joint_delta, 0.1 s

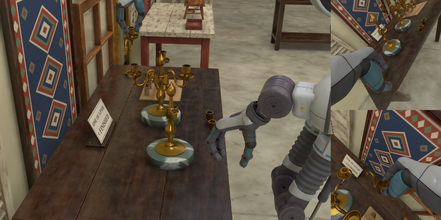R joints 105 52 -99 107 68 -56 44, 721 -173 345, -4 0 -100, 95 32 -4, 16, tips 22 37 153, 31 77 155, 5 70 154. L joints -42 48 32 136 62 -53 -15, 312 407 136, -1 0 -100, -88 47 1, 50, tips 21 -23 153, 30 -93 154, 6 -93 154. Torso joints 548. Camera 371 1400 741, 12 -90 -43, -99 -14 1

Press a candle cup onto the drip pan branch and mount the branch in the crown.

R501459511468571529381485t503527491i499481493m501490496 L499500500499500501499501t500500500i500501500m500500501
